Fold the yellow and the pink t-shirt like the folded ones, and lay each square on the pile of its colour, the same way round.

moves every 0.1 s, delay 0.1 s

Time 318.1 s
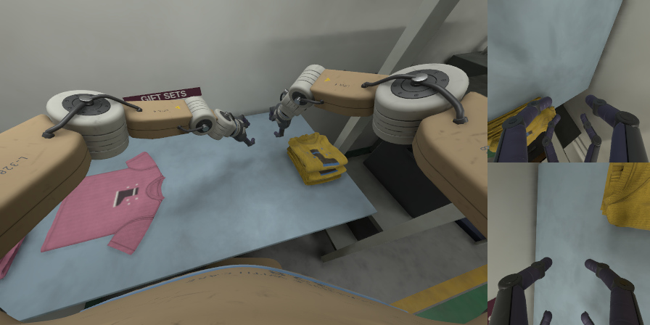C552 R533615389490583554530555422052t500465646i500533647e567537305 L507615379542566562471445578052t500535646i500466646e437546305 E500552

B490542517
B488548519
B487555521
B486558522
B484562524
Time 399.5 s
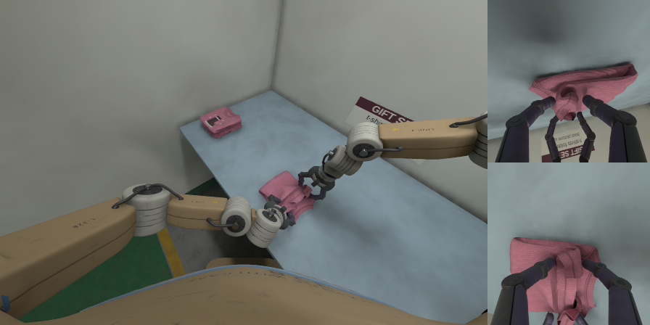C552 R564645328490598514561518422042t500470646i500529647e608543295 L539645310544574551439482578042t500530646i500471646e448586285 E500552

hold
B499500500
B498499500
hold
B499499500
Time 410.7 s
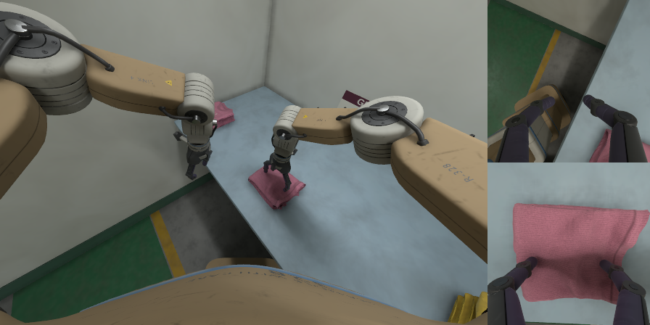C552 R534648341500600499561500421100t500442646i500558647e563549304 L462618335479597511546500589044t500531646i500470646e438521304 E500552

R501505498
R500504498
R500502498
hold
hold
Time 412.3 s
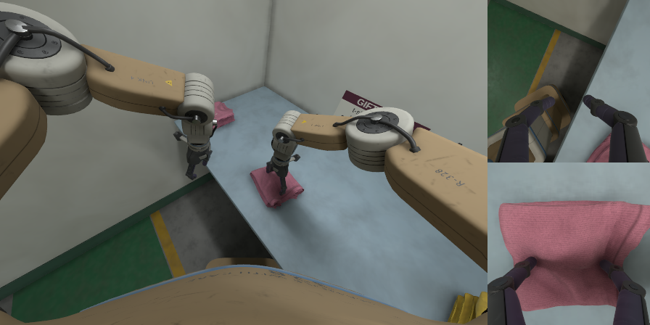C552 R534651341500600501534501406101t500441646i500558647e563553303 L462618335479597511546500589044t500531646i500470646e438521304 E500552

R501499498499520500500
R500499497500519500500
R501499497500519499500
R501499497499518500500t500501500
R500499497499516500500
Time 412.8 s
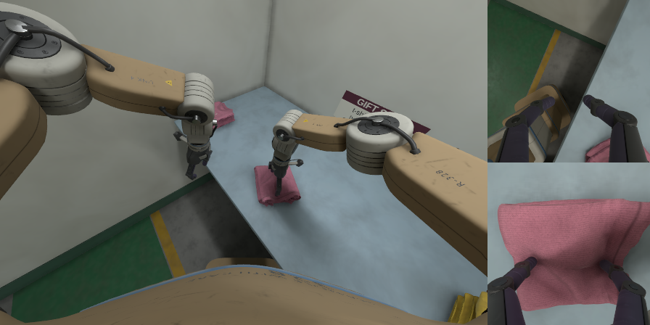C552 R534651341500600501500501400101t500441646i500558647e563555303 L462618335479597511546500589044t500531646i500470646e438521304 E500552

R501499497500510500500
hold
hold
hold
hold
R500499497499505500500t500501501
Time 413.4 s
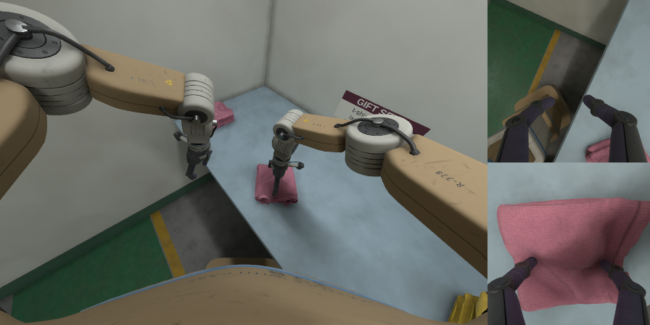C552 R534651341500600500485500401100t500441646i500558647e563555303 L462618335479597511546500589044t500531646i500470646e438521304 E500552

R500499497499510500500
R501499497500514500500
R501499497500518500500
R501499497500519500500
R500499497499519500500
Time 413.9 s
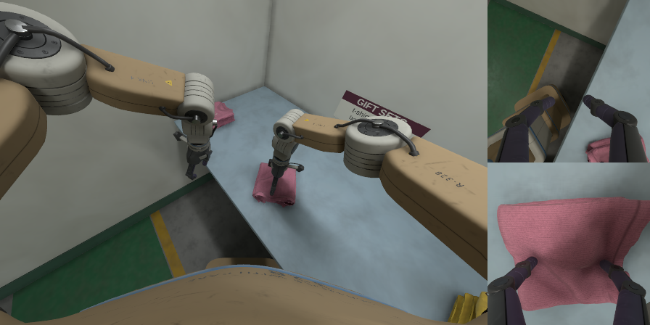C552 R534651341500600500466500406100t500442646i500558647e562556302 L462618335479597511546500589044t500531646i500470646e438521304 E500552

R500499496499519500500
R500499496500519500500
R500500496500520500500
R500500496500520500500
R500499496499518501500
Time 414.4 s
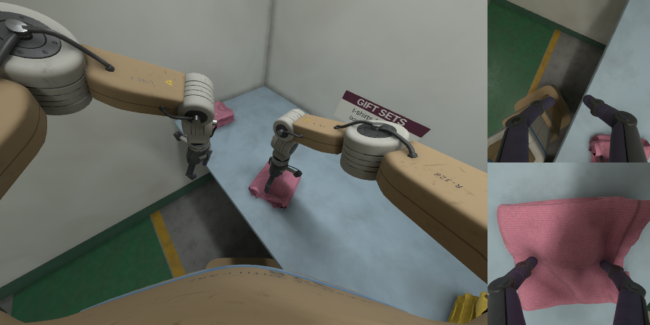C552 R534651341501600500434501425100t500441646i500558647e562558302 L462618335479597511546500589044t500531646i500470646e438521304 E500552

R501499496499517501500
R500499496500515500500t500500499
R500499497500512500500
R500499496499508501500
hold
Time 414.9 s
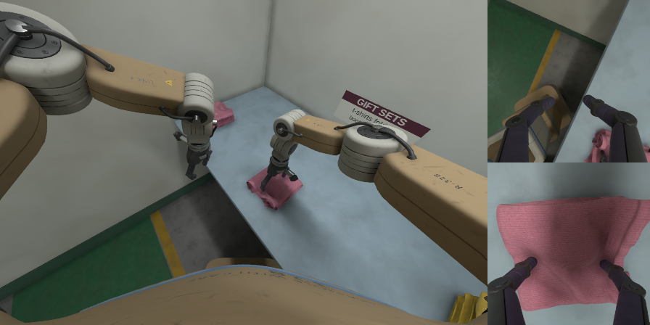C552 R533651341501600500417501444100t500441646i500558647e561559301 L462618335479597511546500589044t500531646i500470646e438521304 E500552

R501496497500501500500
R500492497t500501501
R500488498
R500484498
R501479497
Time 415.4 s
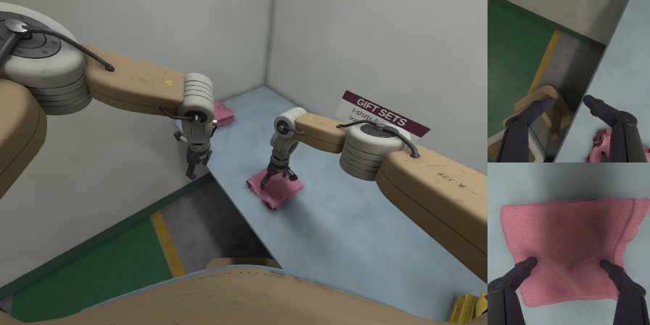C552 R533649341500600500416500446100t500442646i500558647e563558302 L462618335479597511546500589044t500531646i500470646e438521304 E500552

R501476498e506485504
R501476498e504482504
R500478498e502482503
R500482497e501487502
R500487497e499491501
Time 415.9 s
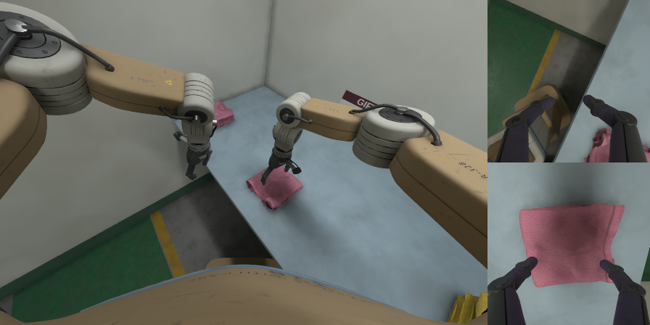C552 R533638341500600500416500446100t500442646i500558647e567550304 L462618335479597511546500589044t500531646i500470646e437521304 E500552

R501492498e497495501
Re497498500
hold
hold
B500500499
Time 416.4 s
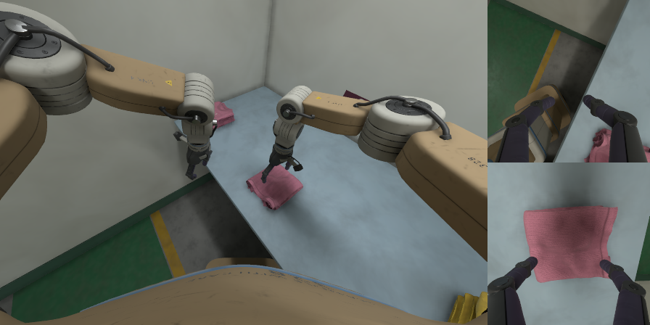C552 R533635340500600500416500446100t500442646i500558647e568547305 L462618335479597511546500589044t500531646i500470646e437521304 E500552

B499499492
B497497478
B495495462
B493493449
B491491438
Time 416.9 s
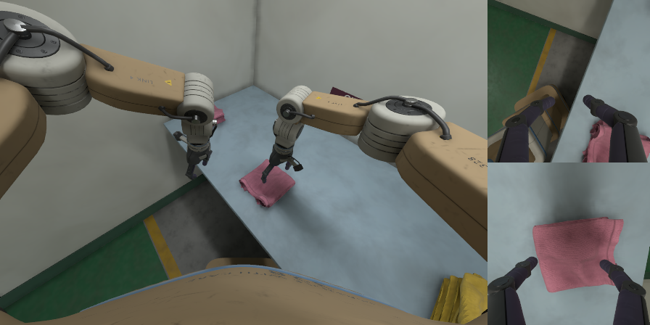C552 R534635340501600500416500446100t500442646i500558647e566547306 L462618334479597511546500589044t500531646i500470646e436521302 E500552

B490491432
B489490427
B489490428
B490491435
B492493442
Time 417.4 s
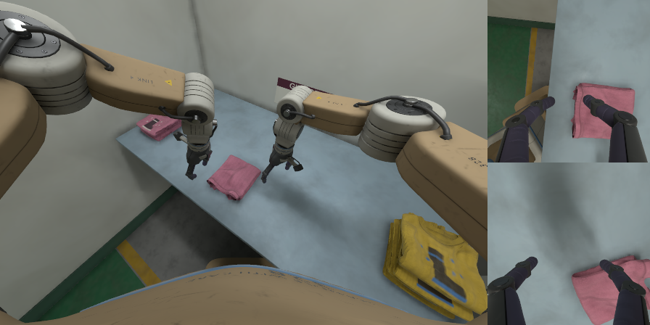C552 R533635340500600500416500446100t500442646i500558647e565547307 L462618334479597511546500589044t500531646i500470646e435521303 E500552

B493494453
B495495468
B498497483
hold
hold
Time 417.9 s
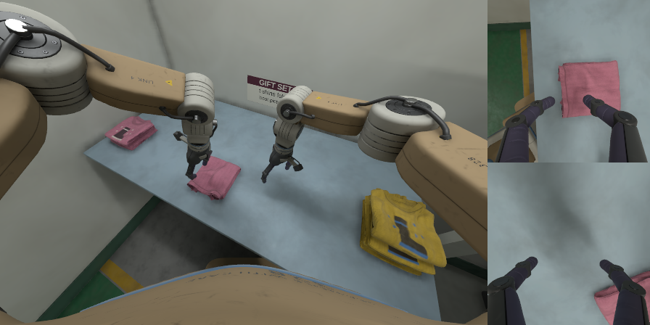C552 R533635341500600500416500446100t500442646i500558647e567547305 L462618335479597511546500589044t500531646i500470646e437521304 E500552

hold
hold
hold
hold
hold
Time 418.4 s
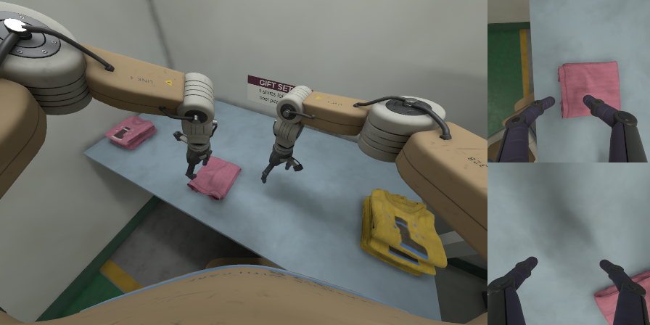C552 R533635340500600500416500446100t500442646i500558647e568547305 L462618335479597511546500589044t500531646i500470646e437521304 E500552

R486496495503497502500t500508500i500492500e499496500 L495501502
R472493491505494505500t500511500i500489500e500491501 L490504504501500501500
R467492489506492506500t500510500i500489500e499491501 L487505505501500502500
R468493489505492506500t500506500i500489500e497496500 L487505505501500502500
R469494491505493506500t500504500i500488500e496500499 L489505505501499502500
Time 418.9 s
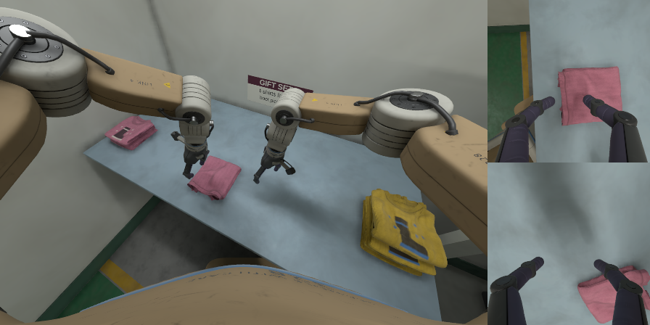C552 R520632337492599507422499438076t500453646i500546647e568544305 L457621337477597512546500589044t500531646i500470646e436523304 E500552

R470496491506493506500t500504500i500488500 L490505504
R470496491506492507500t500506500i500488500 L490505504501500501500
R473496491506492507500t500507500i500495500 L491505503501500502500
R475497492506493506500t500511500i500495500 L493505503
R476497492506493506500t500503500i500494499 L495505502501500501500
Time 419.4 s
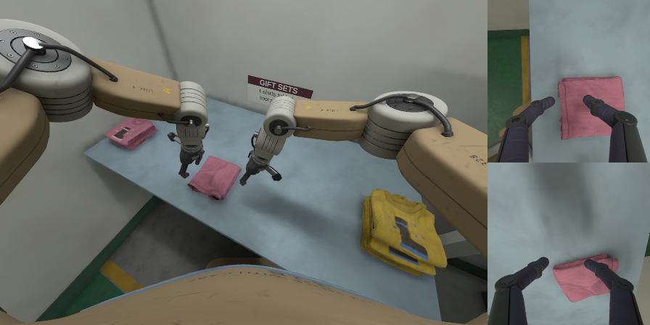C552 R506631334481597515430498429055t500461646i500533647e567545305 L453624340474596512545501589044t500531646i500470646e436525304 E500552

R476498493506492506500t500510498i500480495 L496506501502500501500
R478498493506492507500t500504499i500495499 L497506500502499502500
R480498494506493507500t500512497i500490497 L499505499
R482499494506493506500t500499501i500510502 L500505499
R484499494506492506500 L500505499
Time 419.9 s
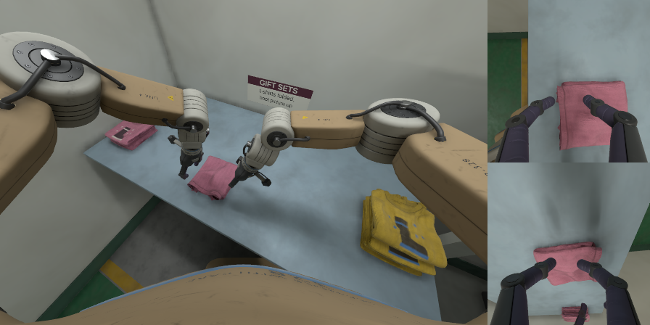C552 R494631331468592522441499420029t500474644i500519644e567548304 L451628341472595514544500590044t500531646i500470646e436528305 E500552

R485499495505493506500 L500506498
R487500496504495505500i500504501 L501506498
R487501496503497504500 L501506499
R488501496502498504500 L500505499
R488502496502498504500 L500505498
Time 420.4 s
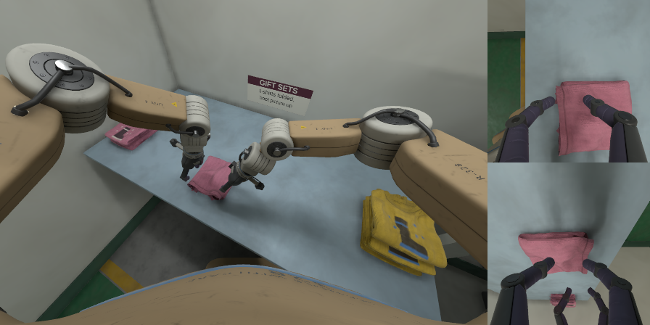C552 R485631329457587525449500414044t500469646i500530647e567552304 L451632341472595514544500590044t500531646i500470646e437531305 E500552

R488504496502498504500 L500506498
R489505497502498504500 L500506499
R491506498502498504500 L500506499
R492507497503498503500 L500506499
R493508497503498503500 L500506499e501511501
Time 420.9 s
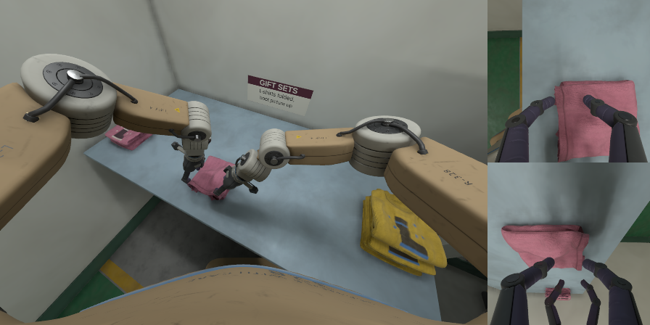C552 R480634328451583526452500412044t500469646i500530647e566556303 L451635341472595514544500590044t500531646i500470646e438534305 E500552

R494508497502498504500 L500506498e499512500
R496509498502498504500 L500506498e500511500
R497508499502498503500 L500505499
R499505499501499502500
L500500498
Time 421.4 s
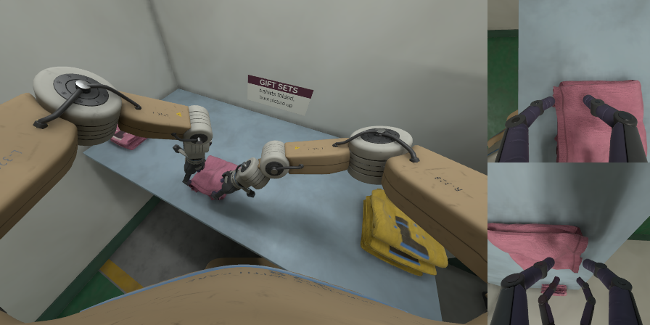C552 R477639328446579528455500411044t500469646i500530647e566561301 L451639341472595514544500590044t500531646i500470646e438538305 E500552

R500499498
hold
hold
hold
R500501499 L500501499
R500504499 L501503499
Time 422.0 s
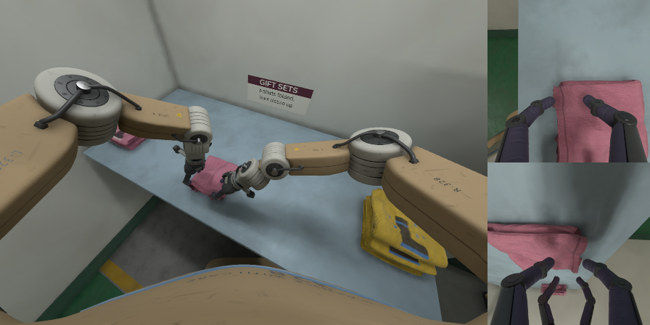C552 R477639328445579528455500411044t500469646i500530647e566562301 L451639341472595514544500590044t500531646i500470646e438538305 E500552

R501506499 L501505499
R501507500 L501506499
R501508500 L501508498
R501508499 L501509498
R501508499 L501509499e502514498
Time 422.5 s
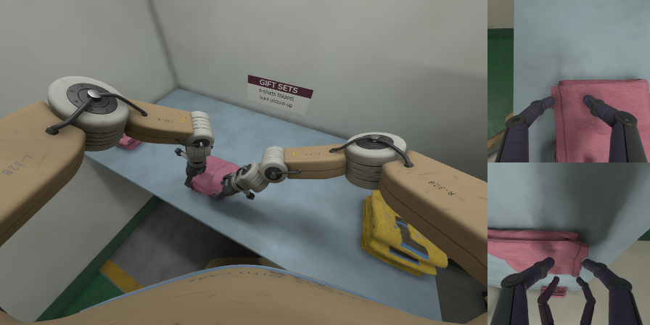C552 R477644328445579528455500411044t500469646i500530647e566564300 L452644341472595514544500590044t500531646i500470646e439542305 E500552

R500509499 L501509499e502515498
R500509500 L500508499e502514498
R501509499 L501508499e502513498
R501508499 L501508499e504512498
R501507499 L501507498e503511498
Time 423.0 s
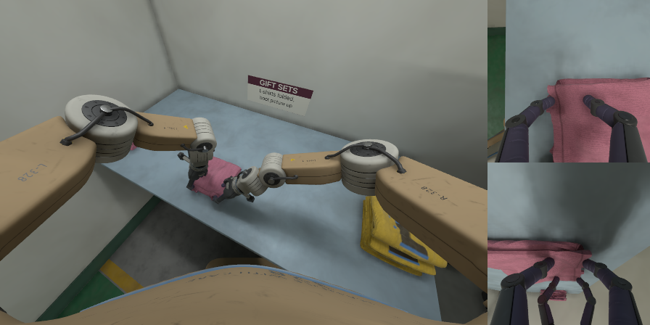C552 R477649328445579528455500411044t500469646i500530647e565567299 L452649341472595514544500590044t500531646i500470646e439548304 E500552

R500505499 L501506498
R500505499 L500505499
hold
hold
L500502498
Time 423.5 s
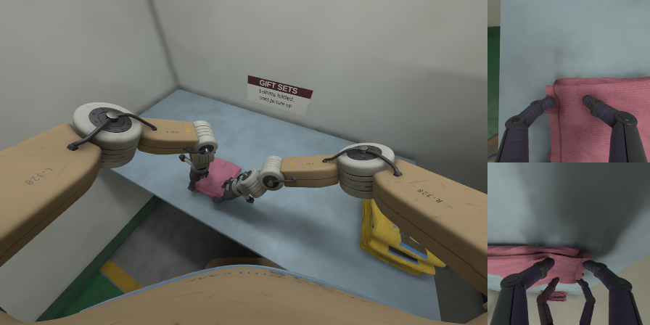C552 R477651329445579528455501411044t500470646i500530647e564569298 L452651342472595515544499590043t500530645i500470646e440551304 E500552

R501502499t500505500i500495500 Lt500496501i500505500
hold
R501502500i500495500 L500502498
R501502500t500505500i500495500 L500502498t500495500i500505500
Ri500495500 L500502498t500495500i500505500
R502502500t500504500i500495500 L500502499t500495500i500505500
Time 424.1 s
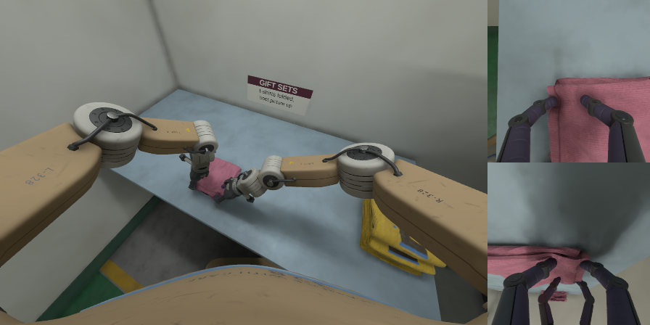C552 R477651330445579528455501411034t500474646i500524647e563569298 L453651342472595515544499590034t500526646i500475647e440551304 E500552

R502502500t500504500i500495500 L500502499t500495500i500505500
R502502500t500504500i500495500 L500502499t500495500i500505500e504508498
R502502500t500504501i500494500 L500503499i500505500e505509498
R502502500t500504500i500494499 L500502499t500498500i500505500e505507498
R502502500t500505500i500494499 L500502498t500501500i500505500
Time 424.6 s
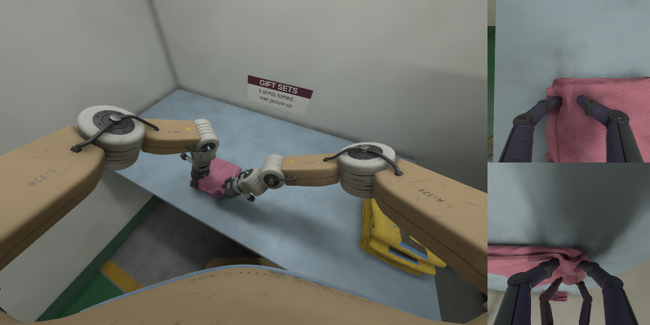C552 R478651331445579528455501411022t500479646i500517647e564568299 L453651344472595515544499590022t500520646i500481647e441552304 E500552

R501502500t500505500i500494500 L500503499i500506500
R501502500t500505500 L501502500i500506500
R502502500t500499500i500494500 L501502500t500502501i500506499
R502503501t500499500i500493499 L501502500i500507499
R502503501i500493499 L501502500i500507499
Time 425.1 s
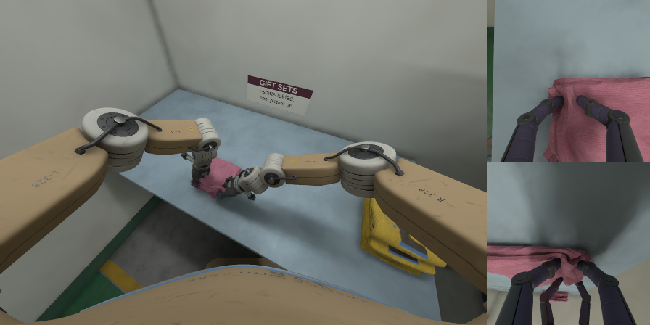C552 R478651332445579528455500411013t500482646i500512648e564568299 L454651344472595514544499590017t500520645i500486647e443553304 E500552

R502502501i500493499 L501502500
R502502501i500493499 L501502500i500506499
R502502502i500496498 L501502501i500506499
R503502501t500509497i500483492 Li500506499
R503502501t500519492i500471483 L501502500i500506499
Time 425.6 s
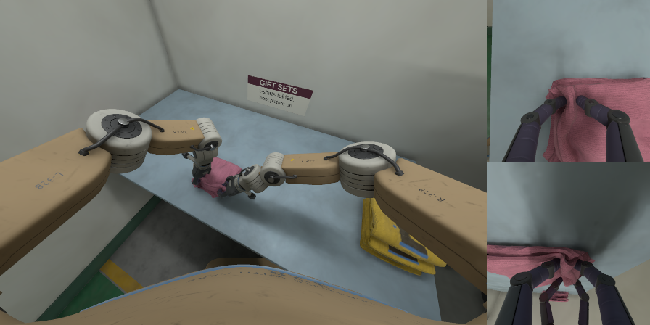C552 R478651333445579528455500411011t500482646i500509647e564568299 L454651346472595514544499590013t500520645i500490647e444553303 E500552

Rt500525488i500464475 Li500506499
Ri500465476 Li500506499
Rt500522489 Lt500498500i500508497
Lt500488496i500521488
Lt500479491i500532479
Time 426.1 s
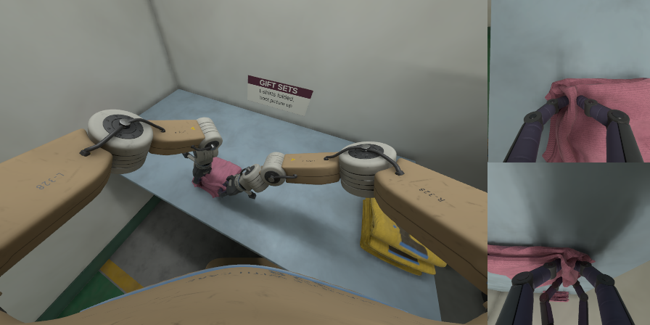C552 R479651333445579528455500411005t500486644i500507646e564568299 L454651346472595515544499590007t500519645i500495646e445554303 E500552

Lt500478490i500532478
Li500530479
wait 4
R502500499 L499499497
R502497499 L499496498
R501494499 L500494499
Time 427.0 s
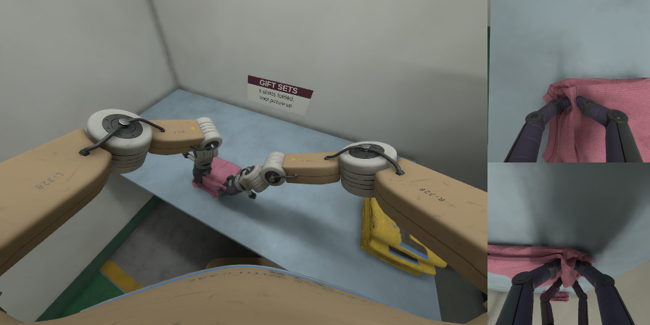C552 R479651333445579528455500411005t500486644i500507646e564568299 L454651345472595514544499590001t500516644i500498644e445553303 E500552

R501491500 L500491499
R501489500 L501489499
R501489500 L500488499
R501490500 L500488499
R501489500 L500489499
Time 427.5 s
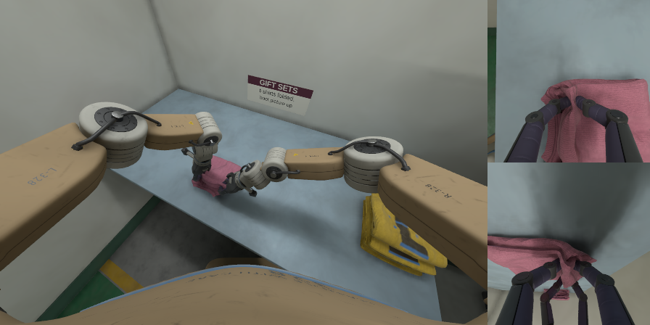C552 R479647333445579528455500411005t500486644i500507646e566566299 L455646346472595514545500590001t500516644i500498644e444551303 E500552

R501489500 L500490499
R501490500 L500490499
R500491499 L500491499
R500493499 L500493499
R501495500 L500495499
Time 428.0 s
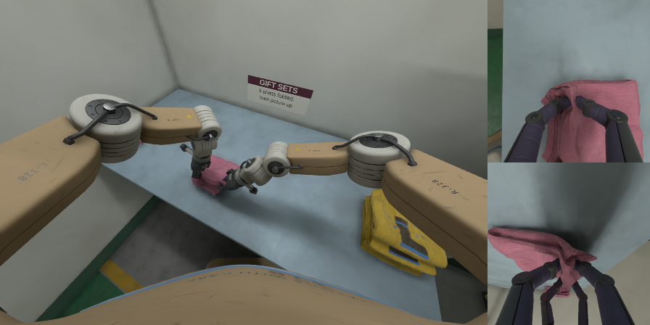C552 R479642333445579528455500411005t500486644i500507646e567563301 L455642346472595514544500590001t500516644i500498644e443547304 E500552

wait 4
R500499498
hold
L500498498
R501494500 L501493499499500500500
R501487501499500501500 L501487500
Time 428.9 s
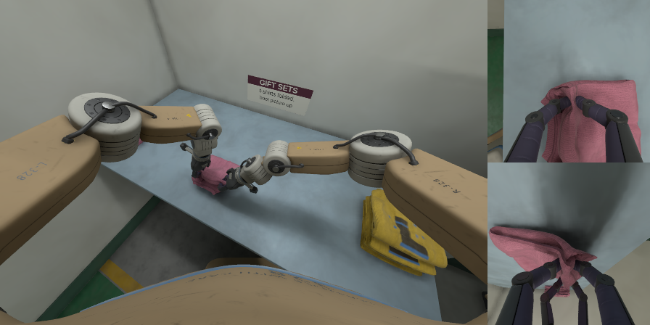C552 R480641334445579528455500411005t500486644i500507646e568562301 L455641346472595513544500590001t500516644i500498644e443546304 E500552

R502483501498500501500 L501484501498500501500
R502484501498500501500 L500484500
R501484501498500501500 L501483500498500501500
R500484500498500501500 L500483499498500501500
R501483500 L500484499
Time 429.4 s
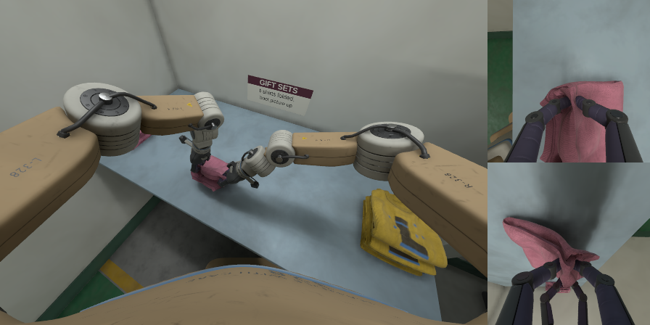C552 R480633335444579525455496411005t500486644i500507646e570558302 L456633347471595510545504589001t500516644i500498644e445542304 E500552

R501484500499500501500e502489503 L500484499499500501500
R500484500498500501500 L500484498498500501500
R500484500498500501500 L500484498498500501500e510490498
R500485499498500501500 L500485498498500501500e511490498
R500485498498500501500 L500484497498500501500e510490499
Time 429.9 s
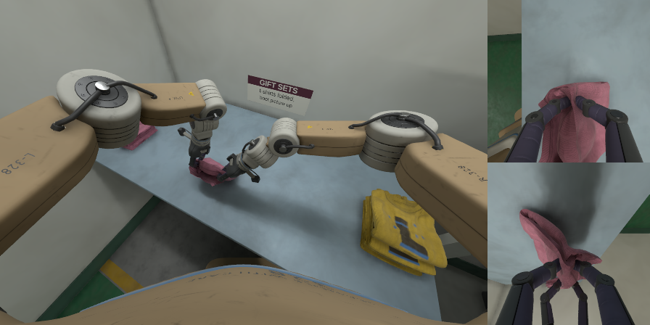C552 R480626335443579523455493411005t500486644i500507646e571553304 L456625348470595508545507589001t500516644i500498644e448537304 E500552

R500485497498500501500 L499484497498500501500
R500484498498500501500 L498484497498500501500
R499485498498500501500 L498486496498500502500
R499485497497499501500 L498485495498500502500e509493497
R499485496 L498485495498500501500e506491498
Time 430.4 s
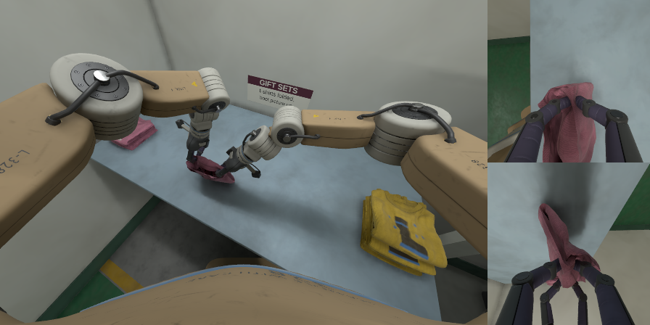C552 R480619334441578520455489411005t500486644i500507646e572550304 L456619347467594504544511589001t500516644i500498645e450533303 E500552

R499485496498500501500 L498485495498500501500e507492497
R498485495498500501500 L498486494497500501500e508493497
R498485495498500501500 L498485494497500501500
R498485495498500501500 L497485493498500501500
R498486495497500501500 L497485493498500501500
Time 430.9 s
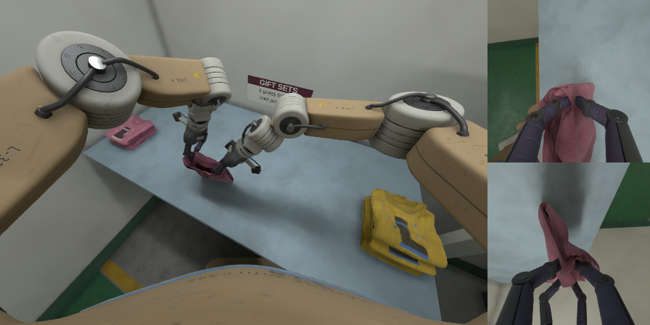C552 R479612333440578517456485412005t500486644i500507646e573546305 L455611346466594501544516588001t500516644i500498645e452527302 E500552

R498490496498500501500 L497490494
hold
hold
hold
hold
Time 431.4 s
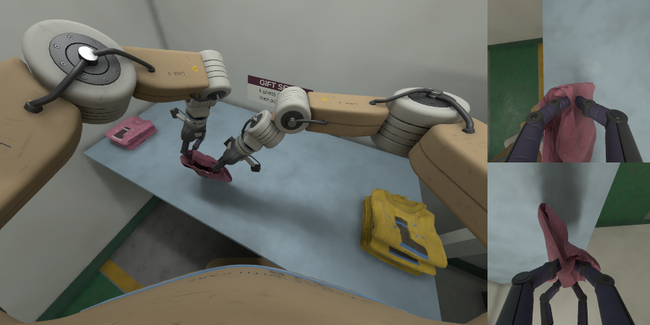C552 R479609332439578515456483412005t500486644i500507646e573544305 L454608345465594499544517588001t500516644i500498645e452525301 E500552

hold
hold
L498498496
hold
hold
